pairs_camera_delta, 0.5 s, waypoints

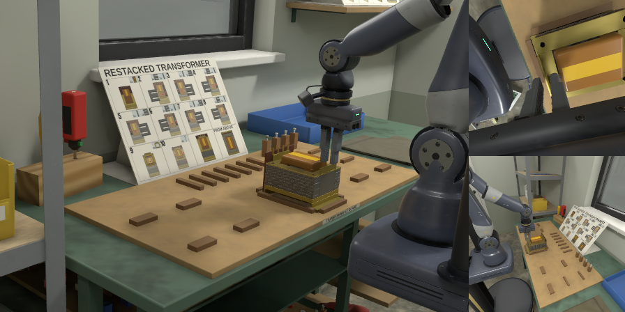R 209 3 1362, -6 96 28, -77 -22 60, 14. Base. Camera 1375, 6 -96 -28

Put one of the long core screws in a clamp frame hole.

position x=-25 y=-52 z=+137 rotation rx=-0.1 ry=+0.0 rz=+0.1 grip=+5 | base forward=+0 left=+0 turn_left=+0.0
